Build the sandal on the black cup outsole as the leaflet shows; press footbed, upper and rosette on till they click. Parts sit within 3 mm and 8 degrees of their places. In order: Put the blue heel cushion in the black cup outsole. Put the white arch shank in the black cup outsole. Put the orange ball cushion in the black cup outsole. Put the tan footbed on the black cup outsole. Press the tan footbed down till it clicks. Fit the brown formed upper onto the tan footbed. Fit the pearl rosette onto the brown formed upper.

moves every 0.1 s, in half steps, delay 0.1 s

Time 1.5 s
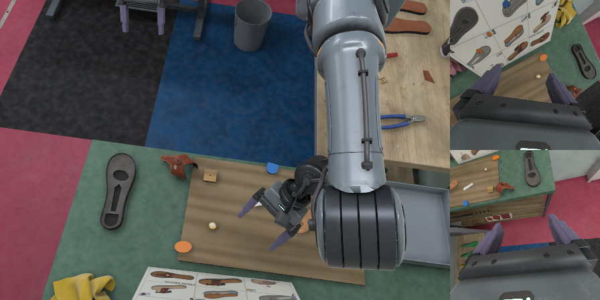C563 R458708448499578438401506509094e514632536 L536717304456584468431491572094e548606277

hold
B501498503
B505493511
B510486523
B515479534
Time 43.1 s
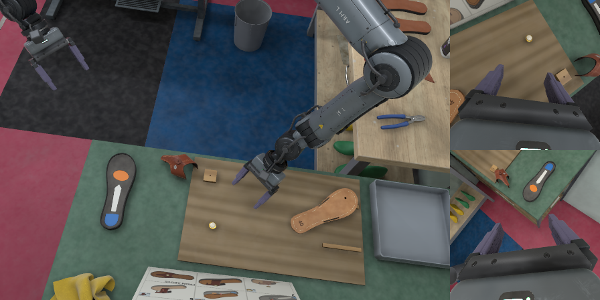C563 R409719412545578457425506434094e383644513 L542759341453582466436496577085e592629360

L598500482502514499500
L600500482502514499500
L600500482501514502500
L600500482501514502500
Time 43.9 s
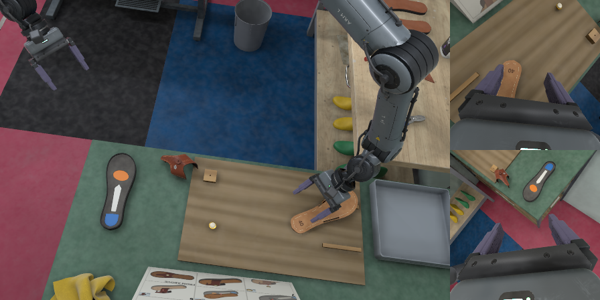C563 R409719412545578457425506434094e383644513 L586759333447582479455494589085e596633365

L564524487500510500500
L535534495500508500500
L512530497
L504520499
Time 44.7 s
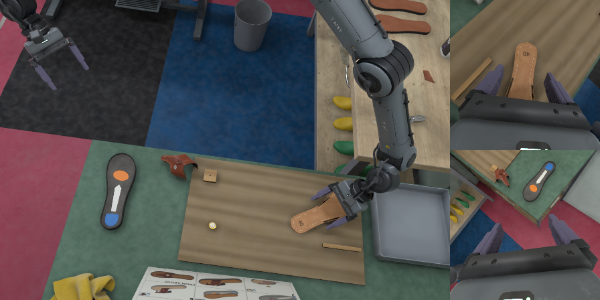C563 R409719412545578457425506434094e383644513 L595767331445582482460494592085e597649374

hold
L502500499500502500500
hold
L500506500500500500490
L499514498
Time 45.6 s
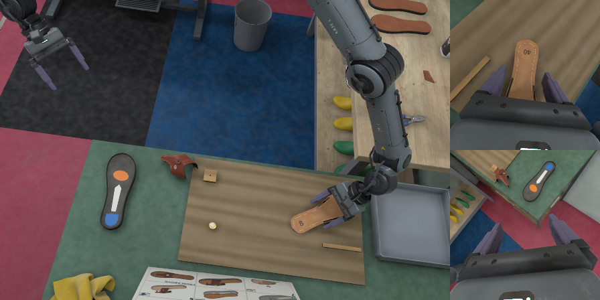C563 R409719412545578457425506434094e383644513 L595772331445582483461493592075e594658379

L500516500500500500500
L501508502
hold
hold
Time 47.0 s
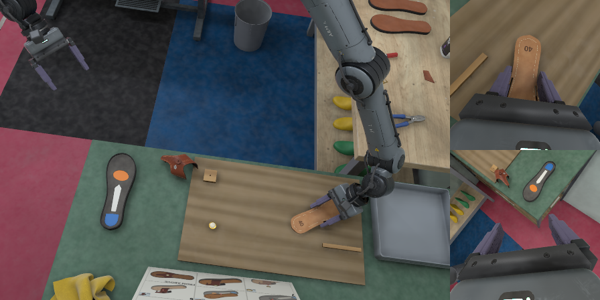C563 R409719412545578457425506434094e383644513 L595774331445582483461493592055e593660381

L502470499
L503466501
L501474502
hold
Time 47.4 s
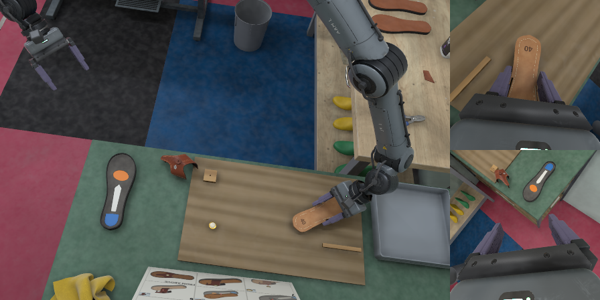C563 R409719412545578456425506434094e383644513 L595768331445582483461493592055e596650375

L498498501
hold
hold
hold
L500486500500498500500
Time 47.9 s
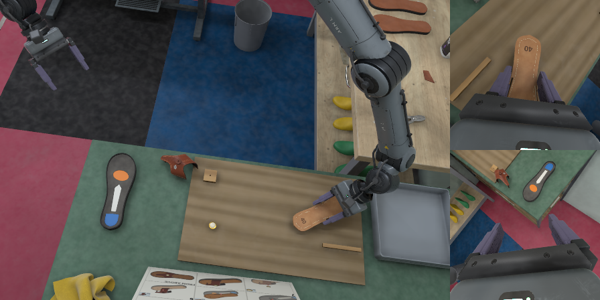C563 R409719412545578457425506434094e383644513 L595768331445582483461493592055e596650375

L496472500500496500500
L479456496500490500500
L454448499498484501500
L427462505498482501500
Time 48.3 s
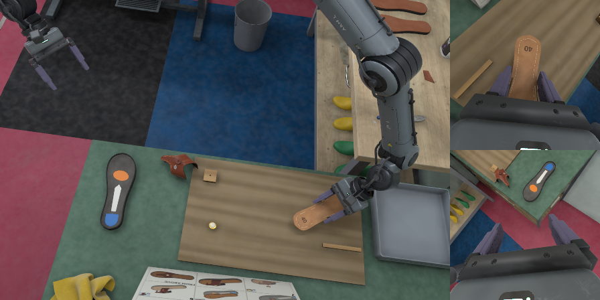C563 R409719412545578457425506434094e383644513 L592760331446582479456494589055e597635366

L405484510500482500500
L392496511500480500500
L393498508500480500500
L395500507500482500500
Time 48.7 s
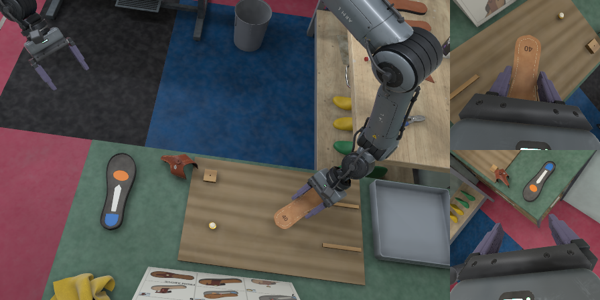C563 R409719412545578457425506434094e383644513 L571757333450582470443495582055e594625360

L395500507500482500500
L393500508500480500500
L393498508500480500500
L396500509499482498500
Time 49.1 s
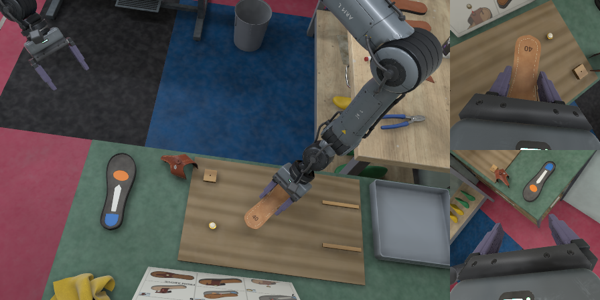C563 R409719412545578457425506434094e383644513 L548757334456582463431495572055e592626359

L398500508497482499500
L395500507498480501500
L395498507500480500500
L395498507500480500500
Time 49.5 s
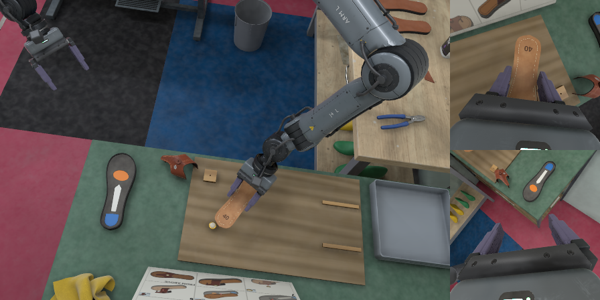C563 R409719412545578457425506434094e383644513 L525757336462581456421496562055e589635360

L395500507497480499500e467562503
L396500509499480498500
L396498509500482500500
L398500508498482501500
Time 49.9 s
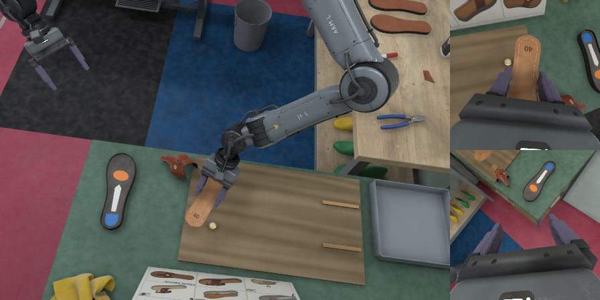C563 R409719412545578457425506434094e383644513 L502757338469581450413497549055e581650361

L396500509497480499500
L396500509499480498500
L395498507500480500500
L398500508500480500500
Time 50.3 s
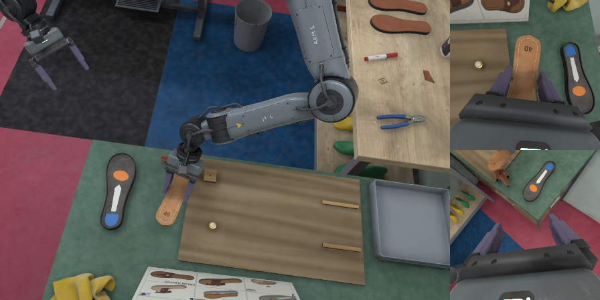C563 R409719412545578457425506434094e383644513 L479757340477581446407498536055e566666365

L399502510498480501500
L403514511497480499500
L413530509499480498500
L442542506500482500500
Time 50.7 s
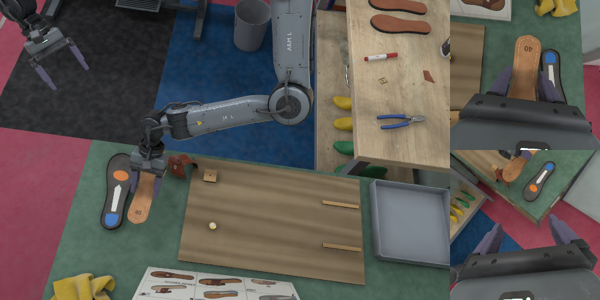C563 R409719412545578457425506434094e383644513 L457759342487580442402499521055e544677372

L475548503498488501500
L496540500498492501500
L500524500500496500500
L500512500
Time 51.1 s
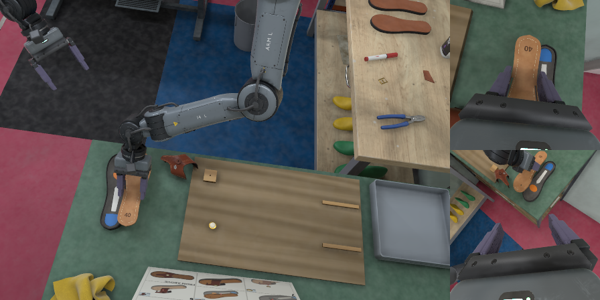C563 R409719412545578457425506434094e383644513 L452768342492580440401499512055e535680375

L500506500
L502504499
hold
hold
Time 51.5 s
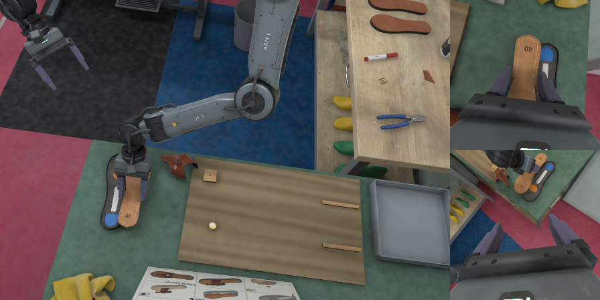C563 R409719412545578457425506434094e383644513 L452770342492580440401499512055e535680376

hold
L487500501502500499500
L475502501504500500500
L458504502506500500500
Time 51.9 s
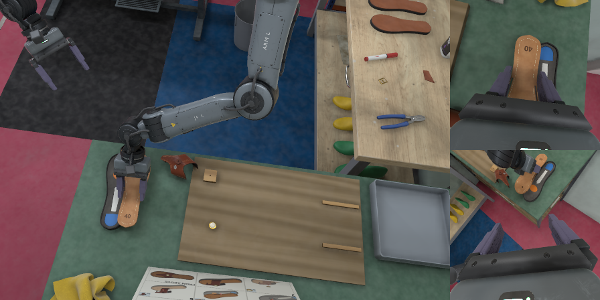C563 R409719412545578457425506434094e383644513 L449770343492581442401499512055e532681377

L452508504508500499500
L457506504506500500500
L467504503504500500500
L478502500504500500500
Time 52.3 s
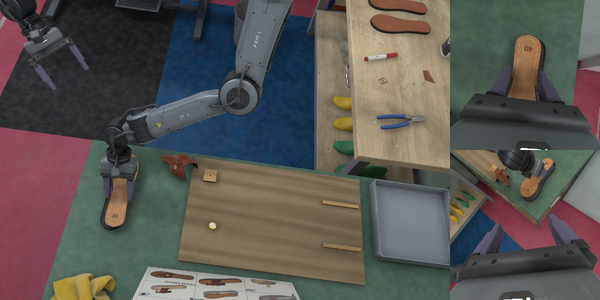C563 R409719412545578457425506434094e383644513 L440771343493583445401499512055e523682380

L487500501
L494500500
hold
L498502501
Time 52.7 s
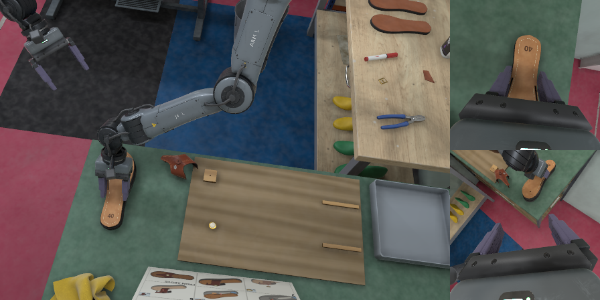C563 R409719412545578457425506434094e383644513 L438771343493584446401499512055e521682381

L500506500
L500508500
L500508500
L500506500498500501500
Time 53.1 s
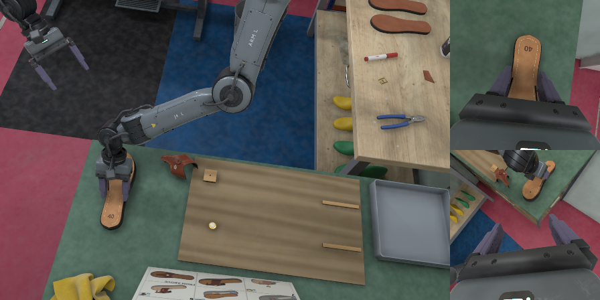C563 R409719412545578457425506434094e383644513 L438773343493584446401499512055e520682382

L499506498494500500500
L499504498494500500500
L500504500494500500500
hold
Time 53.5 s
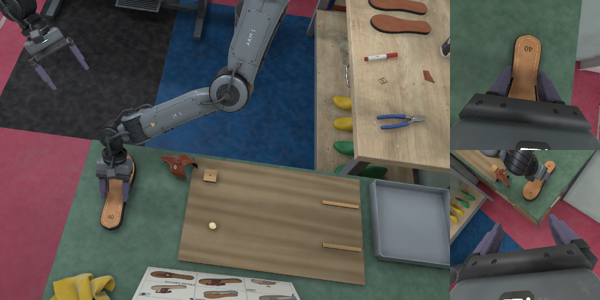C563 R409719412545578457425506434094e383644513 L438774343492582443401499512055e519682382

L501502502498500501500
L500502500498500501500
L500502500497500499500
hold
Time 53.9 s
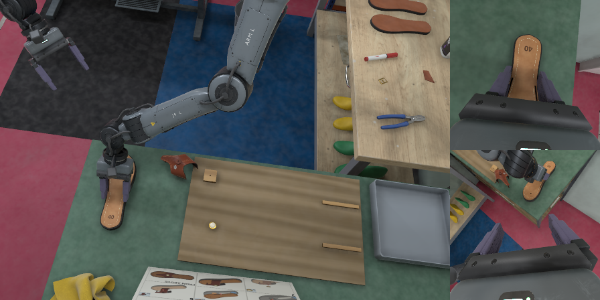C563 R409719412545578457425506434094e383644513 L438774343492581441401499512055e518681382

hold
L500500500500500500515
L500500500498500501507
hold
hold
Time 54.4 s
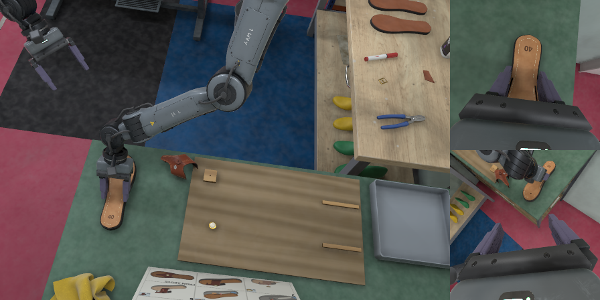C563 R409719412545578457425506434094e383644513 L438774343492580440401499512059e518681382

hold
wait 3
L500496500
L500490500
L500490500
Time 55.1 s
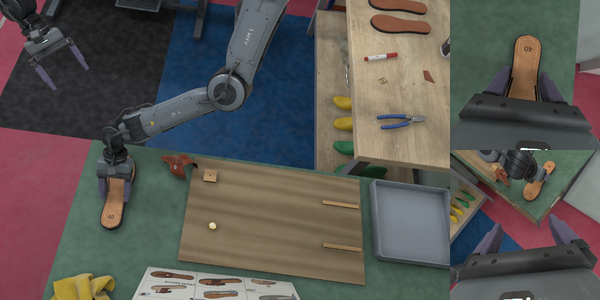C563 R409719412545578457425506434094e383644513 L438774343492580440401499512062e519681381

L500494500
hold
L500498500
L500500500500500500463
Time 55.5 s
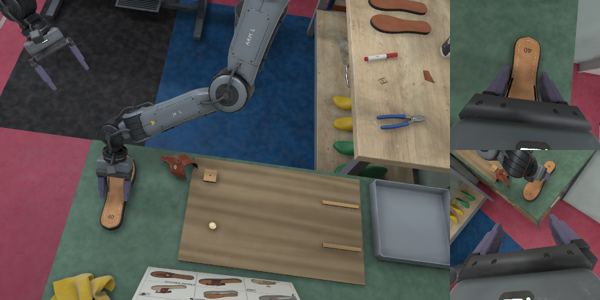C563 R409719412545578457425506434094e383644513 L438772343492580440401499512062e519681381

L500500500
hold
hold
hold
hold
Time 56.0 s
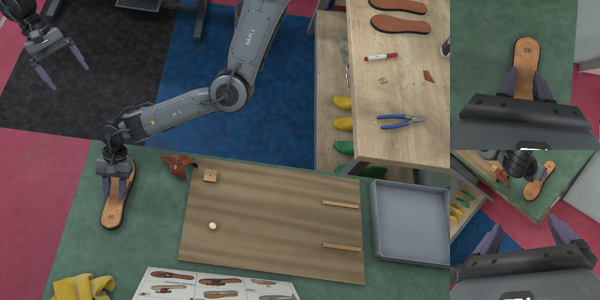C563 R409719412545578457425506434094e383644513 L438772343492580440401499512028e519681381

hold
L500504500
L500510500
L500512500
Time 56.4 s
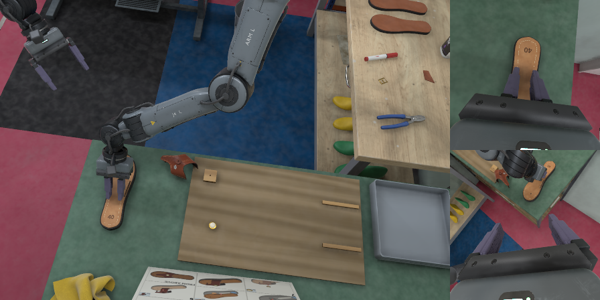C563 R409719412545578457425506434094e383644513 L438774343492580440401499512025e519681381

L498510501
L500508500
L500510500
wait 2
L500498500503502501500
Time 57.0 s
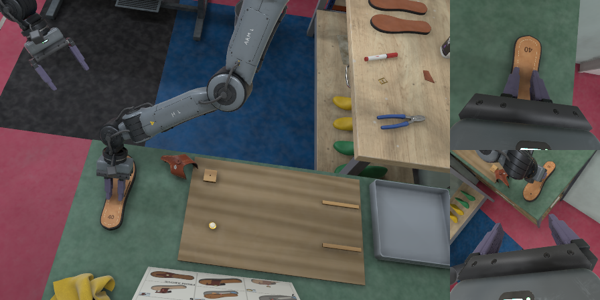C563 R409719412545578456425506434094e383644513 L438774343492580440401499512025e518681382

L501482502502504499500
L503454503502508499500
L510430504504514499523
L534428515503518497500e582492469
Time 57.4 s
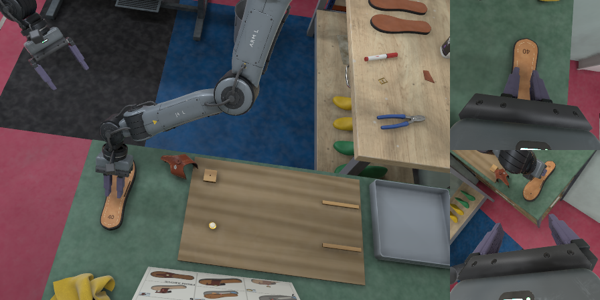C563 R409719412545578456425506434094e383644514 L439765344489581443402500518025e526680377

L555438530502522495500
L575464543504522494500
L585484546503520497500
L590496548503518497500
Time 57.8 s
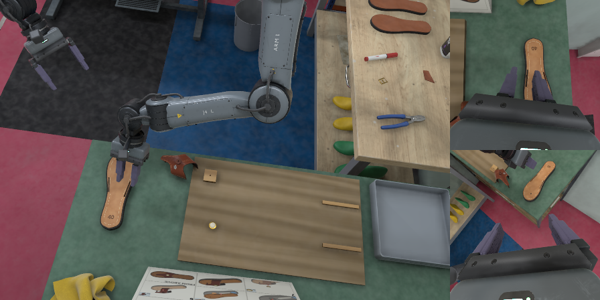C563 R409719412545578457425506434094e383644514 L451756351484583446405502532040e542678373

L590502548502518495500
L588502549502518495500
L586502548505518496500e563458479
L575502541503516497500e550464484
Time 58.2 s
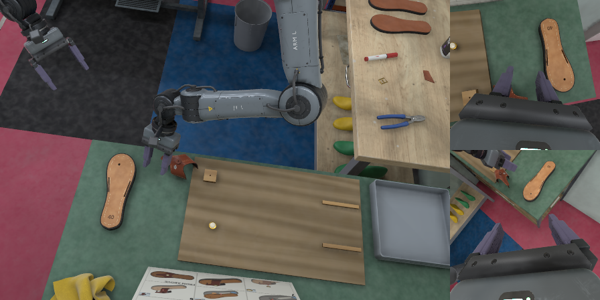C563 R409719412545578456425506434094e383644513 L473756363478585451412504546048e562668366

L560502532501512497500e533470485
L539502521501508497500e519478488
L522500513
L511500506502502499500
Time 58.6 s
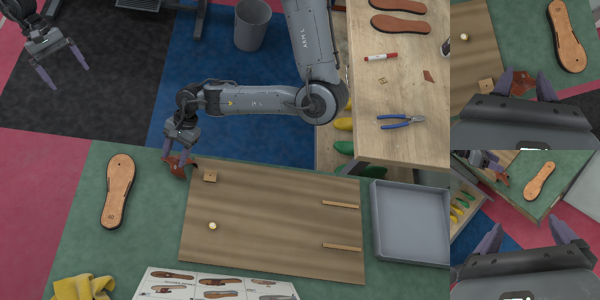C563 R409719412545578456425506434094e383643513 L483756368477585453415505552048e567663363

L506502504
hold
L503500501
hold
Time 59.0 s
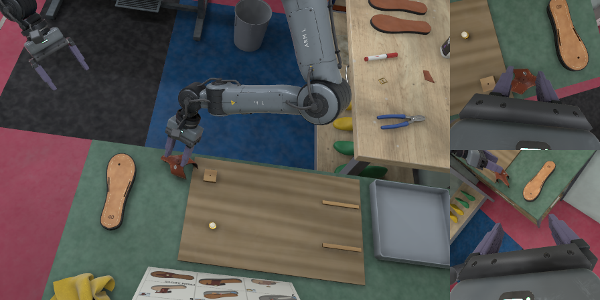C563 R409719412545578457425506434094e383643513 L484756368476586454415505553048e568663363

hold
hold
L499512503498502501490
L500522504499502503500
L500528504
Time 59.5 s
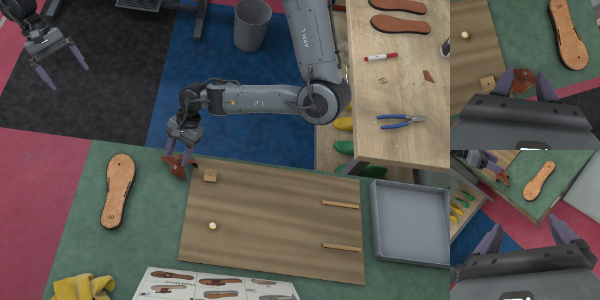C563 R409719412545578457425506434094e383644513 L484758369476585454416505553048e567663363

L500528500
L500526500
L500522500
hold
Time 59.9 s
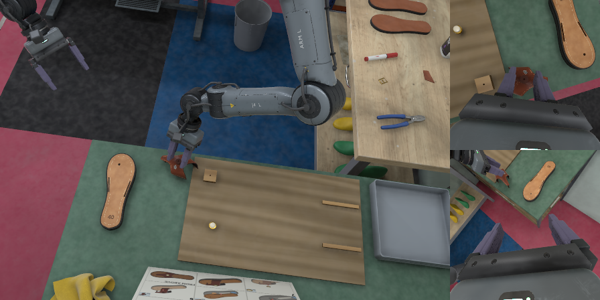C563 R409719412545578457425506434094e383643513 L484764369475585454416504553038e565666364

L499508503503500501462
hold
hold
hold
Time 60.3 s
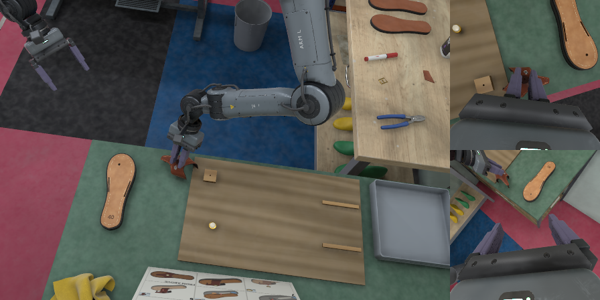C563 R409719411545578456425506434094e383643513 L484764368475585454415504553017e565666365

L499504503
L499492503
L499480503
L500470500
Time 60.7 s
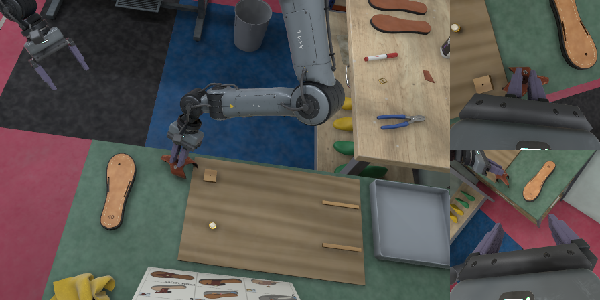C563 R409719412545578457425506434094e383644513 L484763369475585454415504553017e566665364

L500470500
L500480500
hold
hold
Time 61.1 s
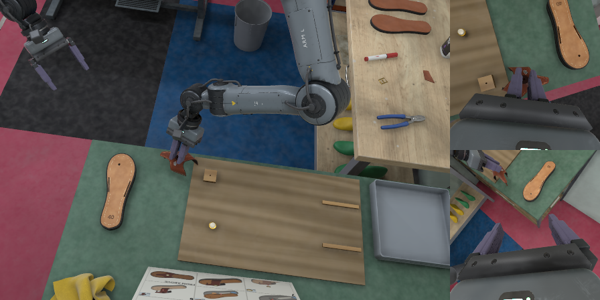C563 R409719412545578457425506434094e383643513 L484758369475585454415504553017e567663363

hold
L500488500498502501500
L497472499498508501500
L485456495498518501500
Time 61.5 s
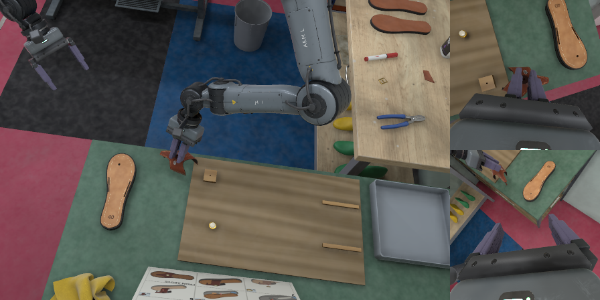C563 R409719412545578457425506434094e383643513 L483755369473585454417504555017e568661362

L472448494499528503500
L454462488500534504500
L440482485500536504500
L431494484500536504500
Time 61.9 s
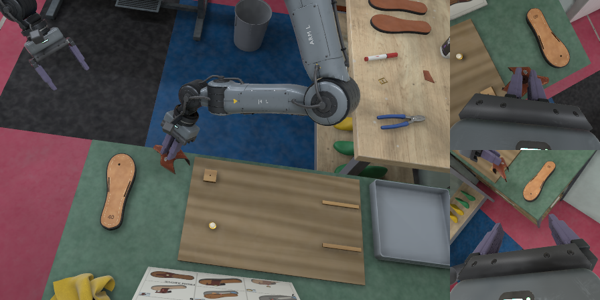C563 R409719412545578456425506434094e383644513 L474747367461584461432503573017e568656358

L429498485500536504500
L431500482500536504500
L433500484500538504500
L433498484500538504500
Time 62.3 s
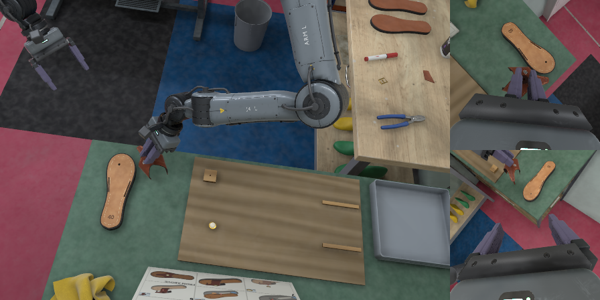C563 R409719412545578457425506434094e383644513 L459747363449582473455501589017e562656356

L433498484498536505500
L431498484498536505500
L434500485500536504500
L440512485500536504500
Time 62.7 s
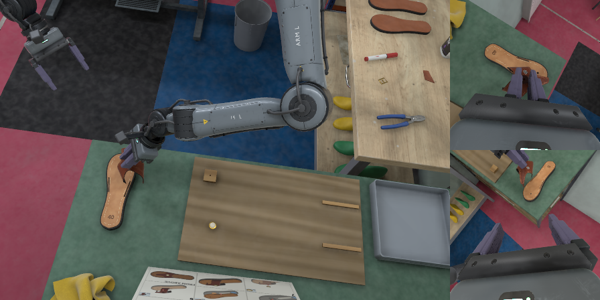C563 R409719412545578457425506434094e383643513 L444747360441580488482501598017e553657354

L451528490500534504500
L468542496501528504500
L487544499501522504500
L496534501499514503500
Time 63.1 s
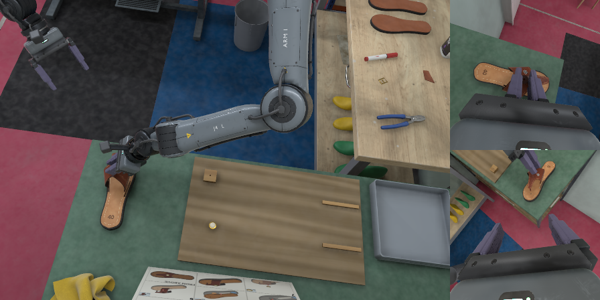C563 R409719412545578457425506434094e383643513 L436755358438578502504500600017e544660355

L500520500
L500512500500502500500
L500508500
hold
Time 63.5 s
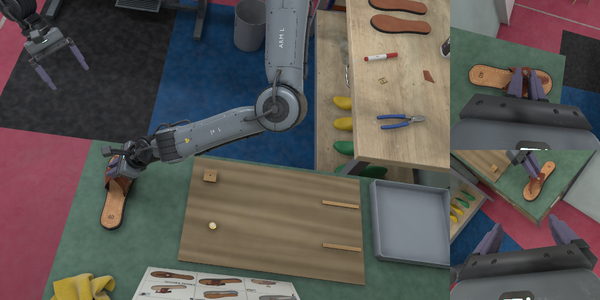C563 R409719412545578457425506434094e383643513 L436758358437578503507501600017e543662356

L501500502
hold
hold
L500504500
